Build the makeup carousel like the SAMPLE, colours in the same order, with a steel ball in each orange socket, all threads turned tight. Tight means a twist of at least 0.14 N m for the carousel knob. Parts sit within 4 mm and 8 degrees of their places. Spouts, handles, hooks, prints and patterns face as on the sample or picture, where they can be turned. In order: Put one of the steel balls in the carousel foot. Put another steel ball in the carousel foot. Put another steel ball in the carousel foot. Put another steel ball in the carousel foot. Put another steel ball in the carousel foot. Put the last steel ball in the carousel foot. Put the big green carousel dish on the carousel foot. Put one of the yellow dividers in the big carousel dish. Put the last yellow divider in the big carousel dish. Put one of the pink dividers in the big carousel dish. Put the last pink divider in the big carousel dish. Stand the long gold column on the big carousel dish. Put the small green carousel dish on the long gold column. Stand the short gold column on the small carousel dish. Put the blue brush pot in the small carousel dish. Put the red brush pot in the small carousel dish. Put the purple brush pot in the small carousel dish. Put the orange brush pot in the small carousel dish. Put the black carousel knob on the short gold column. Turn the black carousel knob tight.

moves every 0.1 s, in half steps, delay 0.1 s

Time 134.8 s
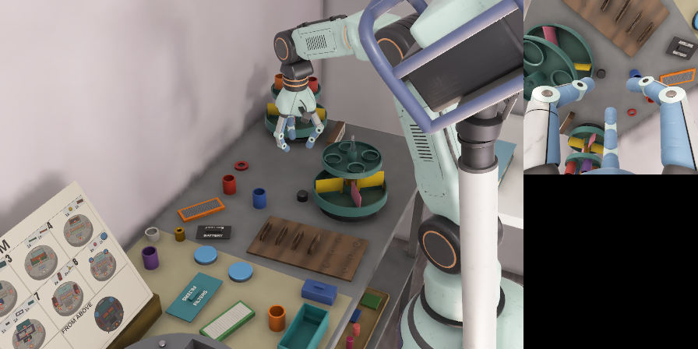C535 R510696565500600500405500530049t500467647i528516647m472516647e559606499

R404530473500514502500
R404532473500514502500
R407532475500514502500
R406532473500514502500
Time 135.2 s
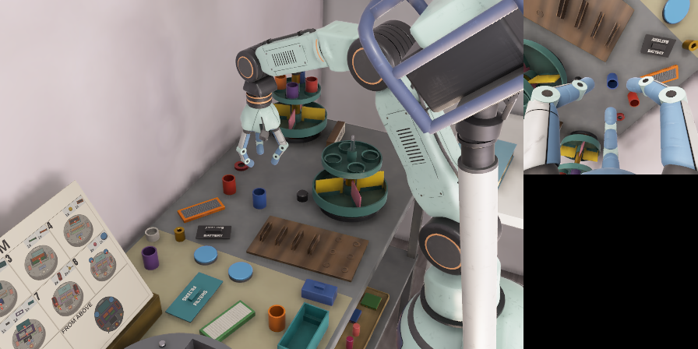C535 R489702559500600500409500541049t500467647i528516647m472516647e549612503

R404532473498516500500
R405532475498516500500
R407536475500514502500
R411540474500514502500
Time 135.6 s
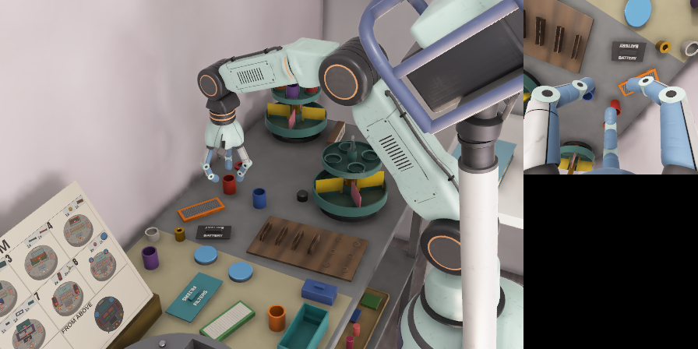C535 R468709553501600499414501551049t500467647i528516647m472516647e536621506

R413548476500514502500
R418556479500514502500
R426566479500512502500
R435574481500510502500
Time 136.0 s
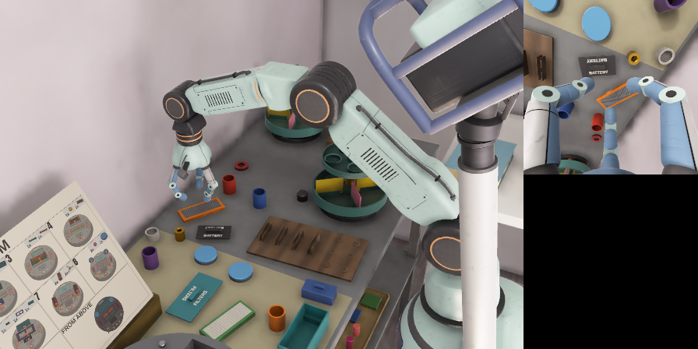C535 R449720547500600500420500560049t500467647i528516647m472516647e523634508

R456574487
R474568493
R489548498
R496530499
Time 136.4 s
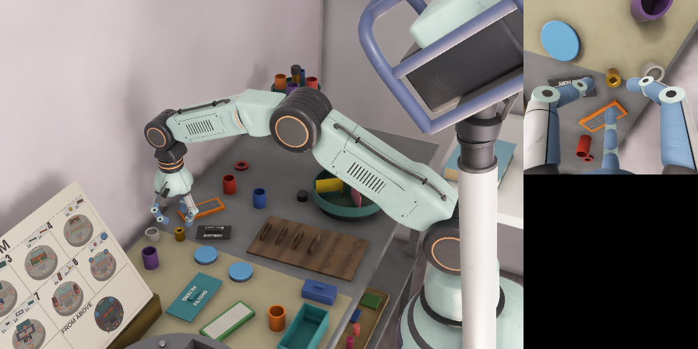C535 R439735543500600500423500564049t500467647i528516647m472516647e514647509

R500514500
hold
hold
hold
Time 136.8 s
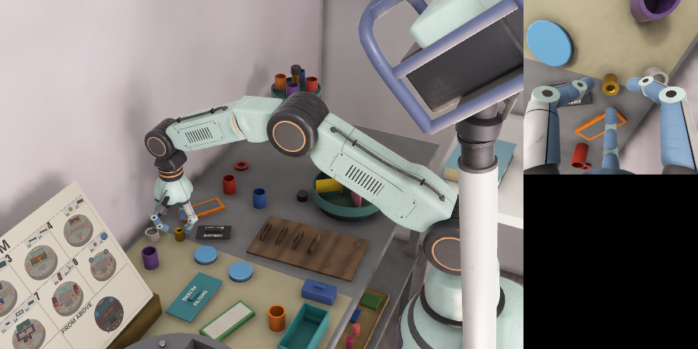C535 R438740543499600500423500564049t500467647i528516647m472516647e513649509

R500510500t500505500i496497500m505497500
R500520500
R500526500t500505500i496497500m505497500
R500526500t500505500i496498500m505497500
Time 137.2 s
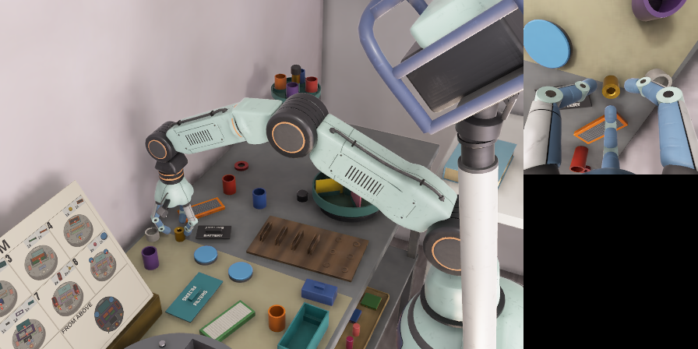C535 R438742543500600500423500564041t500471647i525514647m476514647e513650509

R500518500t500505500i496498500m505497500
R500510500t500505500i496498500m505497500
Rt500505500i496497500m505497500
Rt500505500i496497500m505497500
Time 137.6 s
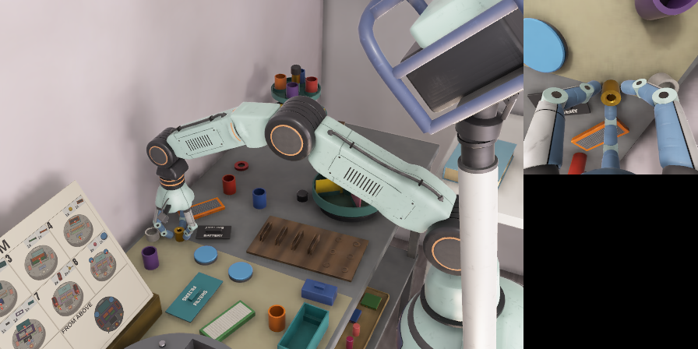C535 R438746543500600500423500564029t500477647i520512647m481511647e512652509

Rt500505500i496498500m505497500
Rt500505500i496498500m505497500
Rt500502499i498499499m503498498
Rt500505498i493496497m507496496
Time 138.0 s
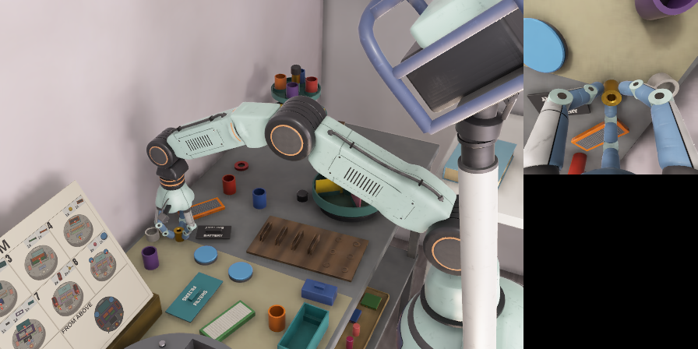C535 R438746543499600500423500564022t500481647i518510647m484509648e512652509

Rt500508496i489494494m511493493
Rt500509496i488494494m512493494
R500498500m511493494
R500486500i489494495
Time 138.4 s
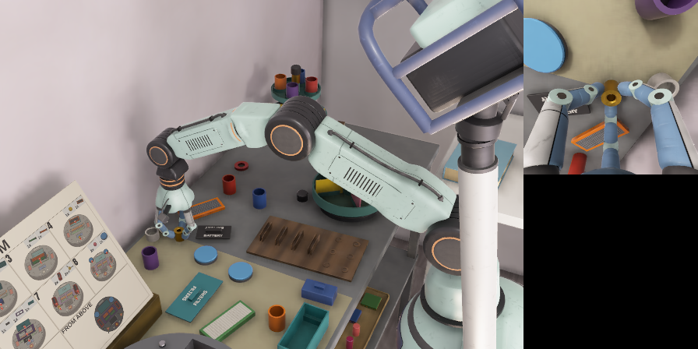C535 R438746543499600500423500564020t500482647i517509646m485509647e512652509

R504468501
R526448507
R552434513
R574434521
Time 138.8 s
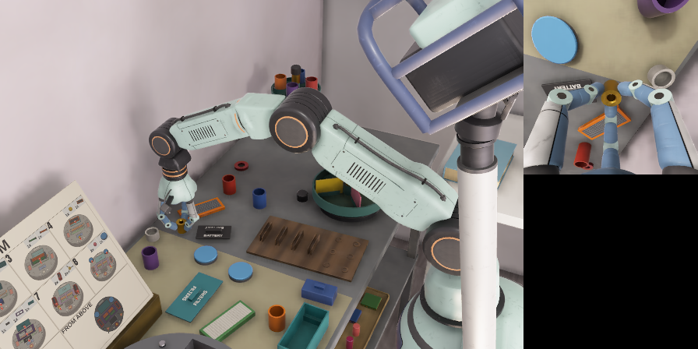C535 R442738544499600500423499564020t500482647i517509646m485509647e514647509

R587442526
R592452527
R596456527
R596458527
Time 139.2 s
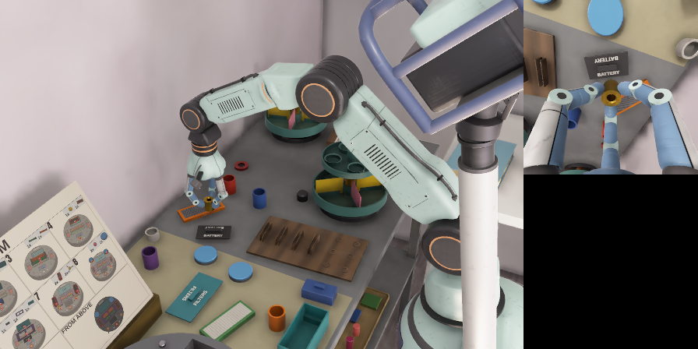C535 R461726550499600500423499564020t500482647i517509646m485509647e527630508

R596458527
R598458528
R596460528
R596458528497500497500
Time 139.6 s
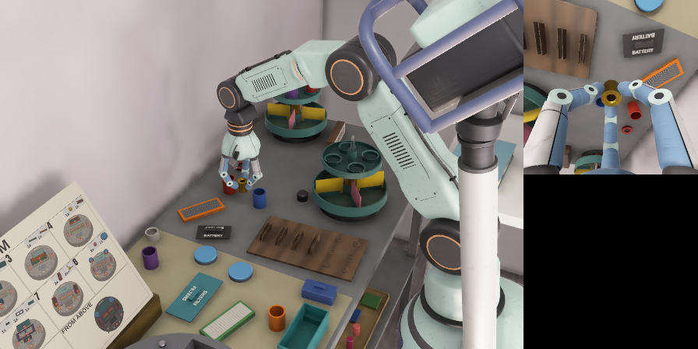C535 R482716557499600500423499564020t500482647i517509646m485509647e541618506

R598458526
R596460527
R596458528
R596458528
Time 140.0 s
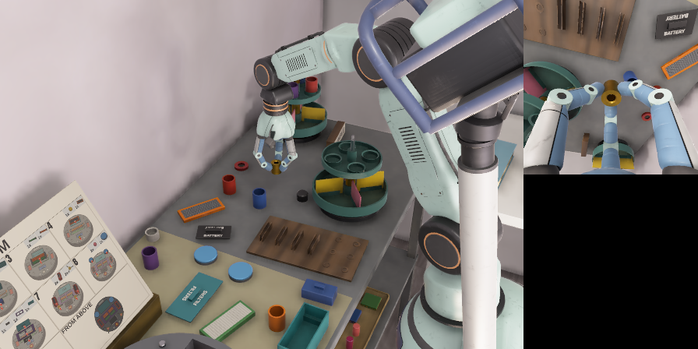C535 R503707563499600499423500564020t500482647i517509646m485509647e553610503

R596458528
R596460527
R596460528
R596460528
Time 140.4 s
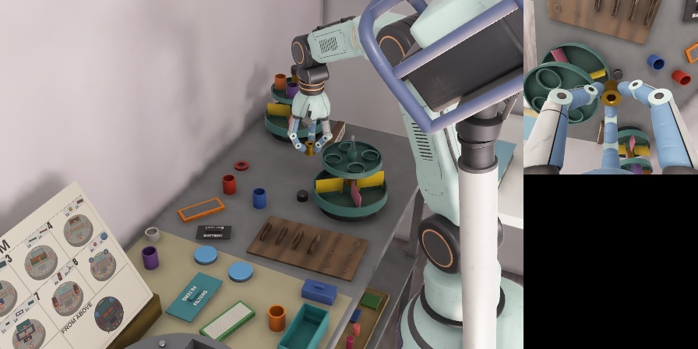C535 R525698570499600499423500564020t500482647i517509646m485509647e562605499

R594460529500500498500
R585464525
R572472519
R548488514
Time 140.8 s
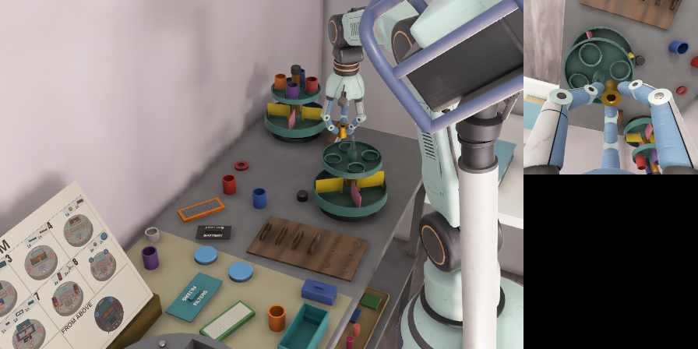C535 R544690576500600499423501564020t500482647i517509646m485509647e568603497

R528502508
R511504506
hold
R500500500
